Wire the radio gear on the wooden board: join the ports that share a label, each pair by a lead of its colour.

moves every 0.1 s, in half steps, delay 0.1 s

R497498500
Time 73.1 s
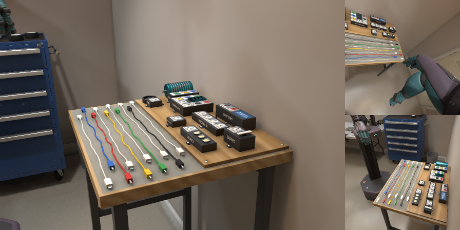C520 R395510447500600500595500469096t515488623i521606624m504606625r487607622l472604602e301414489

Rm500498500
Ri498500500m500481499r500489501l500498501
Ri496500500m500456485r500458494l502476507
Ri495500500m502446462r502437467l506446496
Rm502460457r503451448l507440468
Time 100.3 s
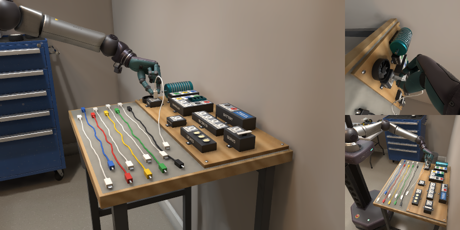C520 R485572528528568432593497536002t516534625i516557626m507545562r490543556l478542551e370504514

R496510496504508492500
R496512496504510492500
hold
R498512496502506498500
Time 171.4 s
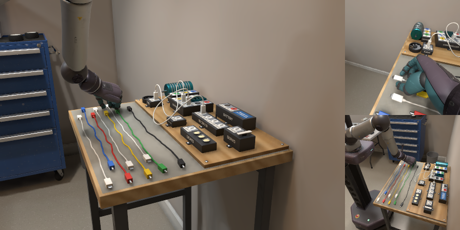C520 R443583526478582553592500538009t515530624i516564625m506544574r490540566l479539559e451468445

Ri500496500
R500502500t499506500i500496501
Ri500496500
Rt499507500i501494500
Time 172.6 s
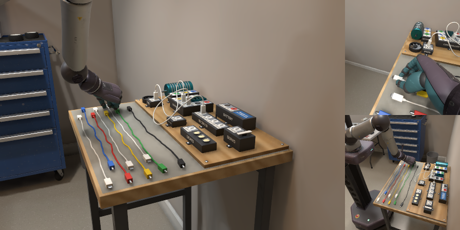C520 R443584526478582553592500538001t517534625i516557625m506544570r490540561l479540555e451468445

hold
Ri504478490m500500497r500501498l500501498
R500498500
R502486498m500500497r500501498l500501498
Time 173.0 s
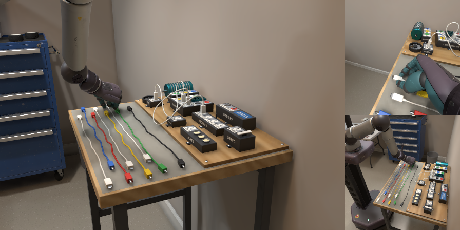C520 R443584526478582553592500538001t517534625i516557626m506544566r490540558l479540553e451468446

R504470494498500498500
R513446483488500495500t501521492i503481492m500501498r499501499l500501499
R522430471477500491500t501514496i502488496
R535428458467500486500t501512496i502490496r500501499
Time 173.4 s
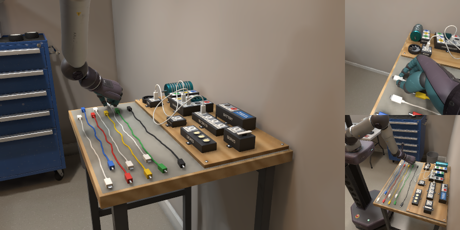C520 R444580525479583552592500538002t515534624i516557626m507544563r490541557l478541551e449463445

R547434449461500482500r500502499
R553446443457500483500
R555456443455500483500t501514496i502486495
R555464443455500481500t501516495i502484494
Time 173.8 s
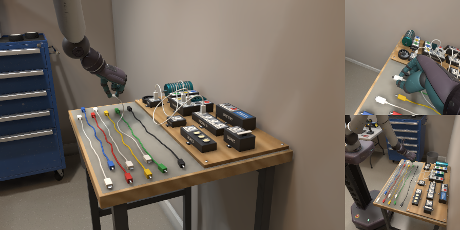C520 R451570517486593534592500538002t516535624i516558626m507545563r490543556l478542551e433443450

R553470445455500481500t501518494i503482493
R551476445455500481500t502520493i504480492
R551480447455500481500t503522492i504478491
R551484447455500481500t503523491i503477490
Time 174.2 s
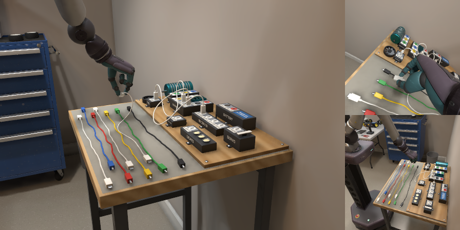C520 R461565506497600506592500538002t515535624i518558626m507545563r490543556l478542551e412433465

R553484449455500481500
R555486451455500481500t504523491
R557486452455500479500
R561484456455500479500t506523491i501477489
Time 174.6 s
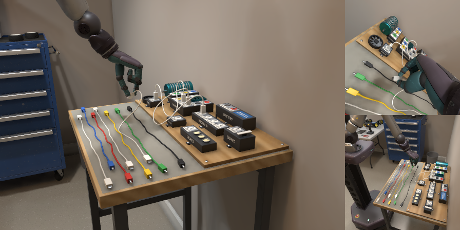C520 R470564497506598482593501538001t514536624i519558626m507545563r490543556l478542551e392440486

R566482460454498477500
R570482466455498479500
R578486469455498479500t505523491i504478491
R587498477455500479500
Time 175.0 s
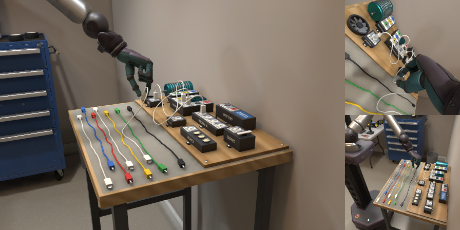C520 R479562490516591461592500538002t517535625i516558625m507545563r490543556l478542551e378459503

R591510484455500479500
R587526487459500480500
R575540485465500484500
R557544480477500489500
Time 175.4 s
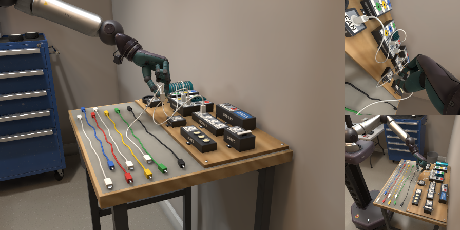C520 R496563487526574438592500538001t518535624i516558626m507545563r490543556l478542551e376497513

R539540482t500516495i503484494
R521526487t499510497i502489497
Ri502489496
Rt498512496i501488496
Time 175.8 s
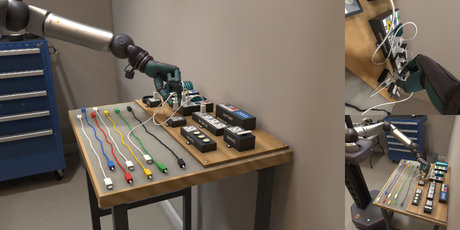C520 R502568484528568432592500538002t518535625i516558626m507545563r490543556l478542551e379505513

hold
R500500496500500500500
hold
hold
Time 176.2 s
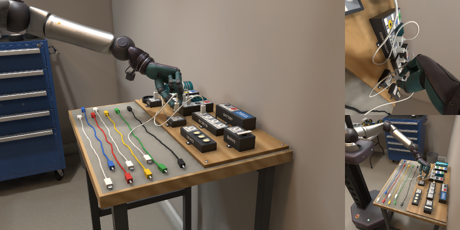C520 R503569484528568433592500538002t516535625i516559626m507545563r490543556l478542551e379505513

hold
R500508498
R502516496
R503516490
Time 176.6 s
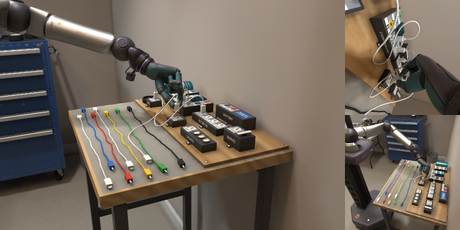C520 R503570484528568432592500538002t515535624i516559626m507545563r490543556l478542551e379506513

R505508486e508512498
R505502482e506500500
R505498482e506496500
R505500484
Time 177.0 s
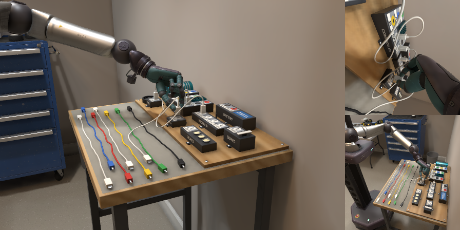C520 R504572482528568432592500538002t515535624i516559626m507545563r490543556l478542551e381507513

hold
R502498492
hold
R498498498
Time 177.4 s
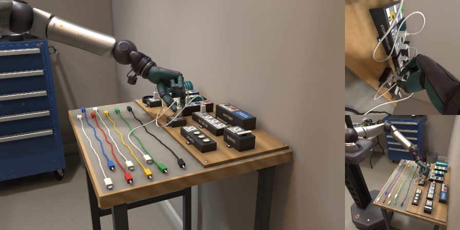C520 R504571481528568432592500538002t515535624i516559626m507545563r490543556l478542551e382506513

R498496500
hold
hold
hold
R496498502498500498500
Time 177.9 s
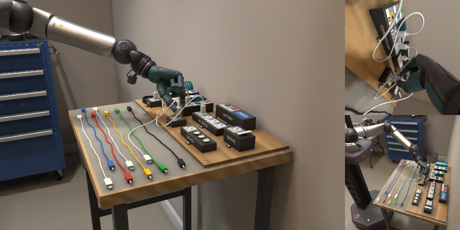C520 R504571481528568432592500538002t515535624i516559626m507545563r490543556l478542551e382506513

R494498504498500494500
R494500504
R496504500498500496500
R498506496
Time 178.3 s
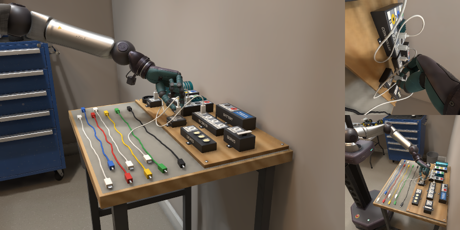C520 R504571482530567432592498538002t515535624i516559626m507545563r490543556l478542551e380509513

R498506496
hold
hold
R500500498
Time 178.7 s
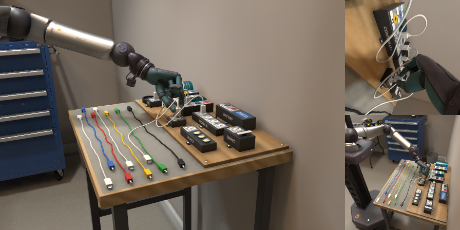C520 R503572481530566431592498538002t515535624i516559626m507545563r490543556l478542551e379510513

hold
hold
hold
R496500498502496498500
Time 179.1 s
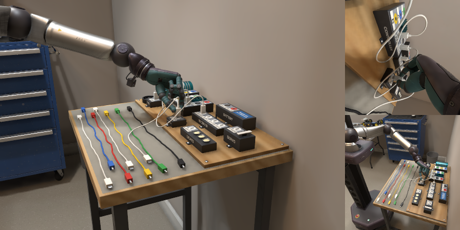C520 R504572482530566431592498538002t515535624i516559626m507545563r490543556l478542551e379511513

R494502498502492496500
R494504498504498496500
R496504498502508496500
R498506498502510496500t502514496i503485495
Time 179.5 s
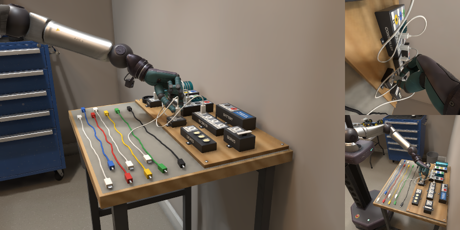C520 R503572482533566433591496540002t515535624i516559626m507545563r490543556l478542551e379509513

R498508496502508494500t502516495i503483494
R498510494504508492500t503518494i504480493
R498512494504512492500t503520492i503478491
Rt504522491i503476489
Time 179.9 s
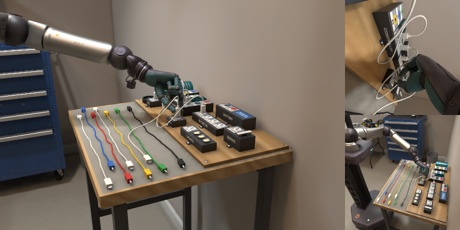C520 R503573482532566432593492535001t513536624i518559626m507545563r490543556l478542551e377516512

Rt505523491i504475489
R498504496
hold
hold
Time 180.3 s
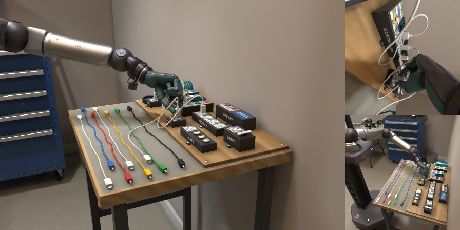C520 R503574482531566431594490532000t511536624i516558626m507545563r490543556l478542551e376521511

hold
hold
hold
hold
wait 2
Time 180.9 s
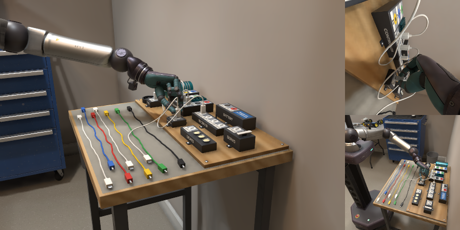C520 R503574482531566431594490532001t511536624i516559626m507545563r490543556l478542551e376521511

R498502494500502500500
Re504490502
Re508474505
Re513456509
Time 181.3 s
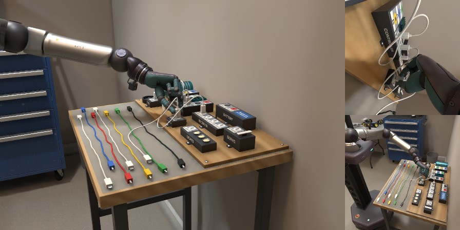C520 R503574482530566431594490532001t511536624i516559626m507545563r490543556l478542551e376521511

R498502494502502500500e514460507
R500504496504512498500e512490501
R500506494506522494500
R498508494504512492500
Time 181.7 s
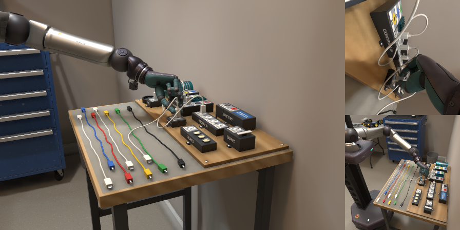C520 R503574482529566431595488529001t511536624i516559626m507545563r490543556l478542551e377515512

R496510492503498490500
R496510492504496492500
R498508492502502494500
R498508494502506498500
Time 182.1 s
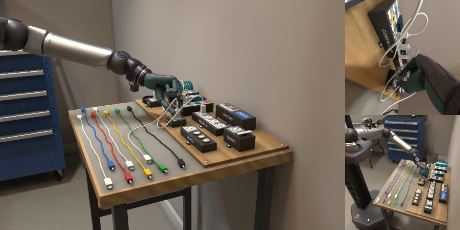C520 R503575482531566432595483527000t510537624i516559626m507545563r490543556l478542551e376520511

hold
R498506492500504500500
hold
hold
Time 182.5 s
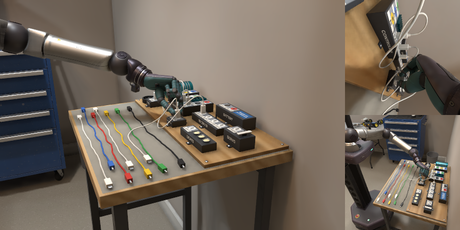C520 R503575482531566431595481525000t510537624i516559626m507545563r490543556l478542551e375522511

hold
hold
Re506486504
Re508476505
R500506494502504502500
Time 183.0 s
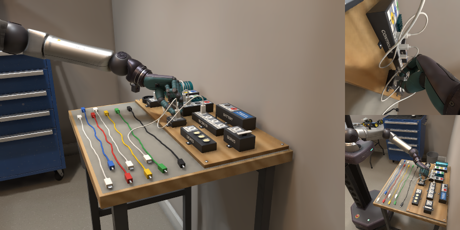C520 R503575482531566431595481524000t510537624i516559626m507545563r490543556l478542551e375522511

R502508494502510502500
R502508494502510500500
R500510492502498498500
R497510490502488496500
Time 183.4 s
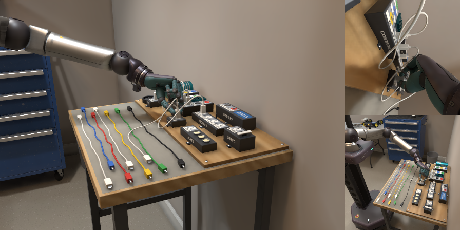C520 R503575482528566431596481521000t509537623i516559626m507545563r490543556l478542551e377520511

R495510490502494498500
R497510490502502498500
R500510492502508500500
hold
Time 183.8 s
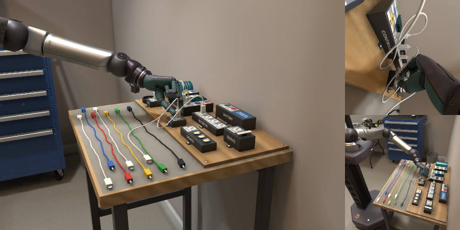C520 R503575482532566432595479524000t508537623i516559626m507545563r490543556l478542551e376521511

hold
hold
hold
R499512490502502502500
R499514488
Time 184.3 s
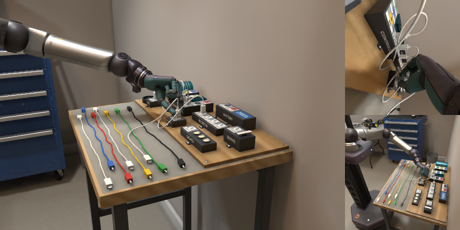C520 R503575482531566432595478522000t508538623i516559626m507545563r490543556l478542551e376521511

R499514488504504502500
R497514488502500504500
R497510490497490512500
R498506494491478521500
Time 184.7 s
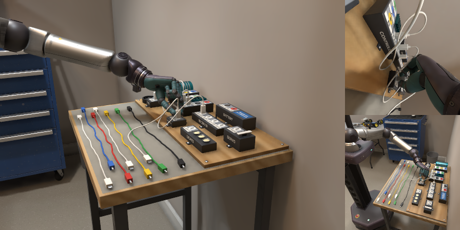C520 R503576482530568433595479522000t507538623i516559626m507545563r490543556l478542551e376520511

R500502496488470529500
R500498498488468531500t509521492
R500498498491474525500t507515495i503482493m500500502r500499502l500499501
Rt506502499i501495497m500499505r500498506l501498505
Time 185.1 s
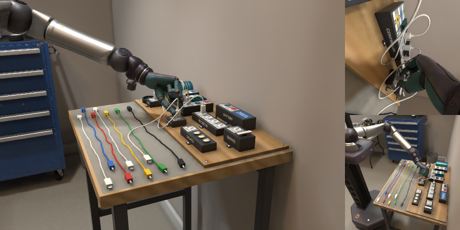C520 R503575482531568433593494537000t510537624i516559626m507545563r490543556l478542551e381506513

Rt504494500i499505499m500497508r500499506l501498507
Rt504493501i499506500m500499508r500499504
Rt503493501i500506500r500500502l500499504
R498498498t501497500i500503500m499501503r500500502l500500502
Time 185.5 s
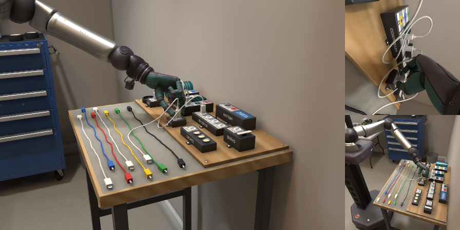C520 R503575482531568434591498541008t515530624i515564625m507543572r490541562l479540558e385498513

Rr500500502
R498496500t499501500i499499500m500500501r500500502l501500501
R498482508
R497464518i500499500r500499501
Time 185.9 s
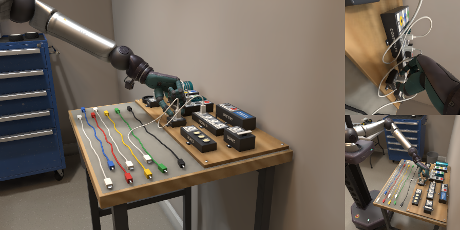C520 R503575482531568434591498541011t515529624i515565625m506544574r490541565l479539560e385498513

R494434528r500499501
R486410531t500501500r500499501
R475394512t501507498i501494498l500500499
R463392482t500501500i500499500l500500499
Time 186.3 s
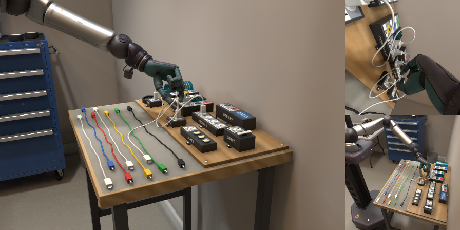C520 R502565487531568434591498541009t515530624i515564625m506544574r490540566l479539560e382493513

R452416441t501507498i501494498m500500499r500500499
R448446407t501513496i502488496m500500497r500500497l500500498
R447480385t502519494i503483494l501500497
R450504375498502502500t501512495i502489496m500500497r500500497
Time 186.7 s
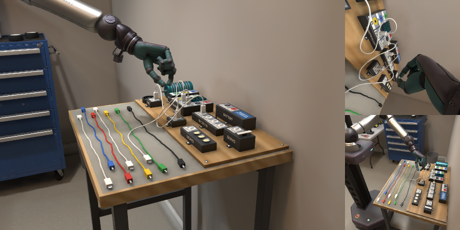C520 R495552478531568434591498541000t516541621i517554622m507544572r490540564l479539558e376477510

R454522373t499489503i498510504m500500502r500500502l500500502
R458534372t499487503i498511503r500500502l500500502
R462544374t499490503i498509503
R466552376m500500502r500500502l500500501
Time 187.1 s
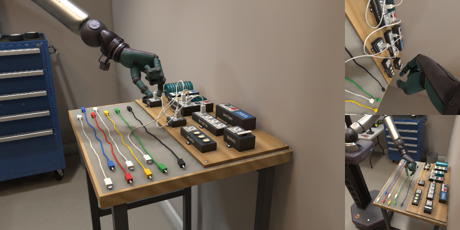C520 R487555458530568433591499541005t515533624i516562625m507544573r490540565l479539558e380468507

R473562381
R477572391l500500501
R485574411
R490572430
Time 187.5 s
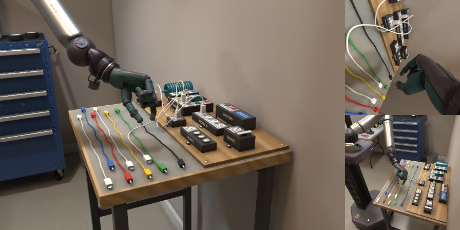C520 R483566439530568433591499541008t515531624i515563626m507543574r490540566l479539559e394468504

R497562452500500502500
R500550468
R501530482
R499516490
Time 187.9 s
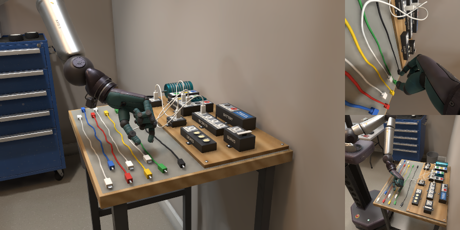C520 R483576432530568433591500541008t515531624i515563626m507543574r490540566l479539560e405477504

hold
hold
hold
R507502482t500505500i500494500
R512504465500502500500
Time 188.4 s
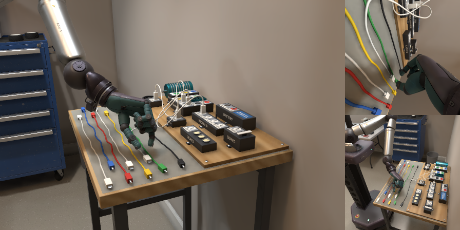C520 R483577431530568433591500541007t515531624i515563626m507543574r490540566l479539560e407478503

R519512447t500505500i501493500
R520518441502502500500t500505500i501493500
R517526451502502500500t500504500i501494500
R512528465t500504500i501495499
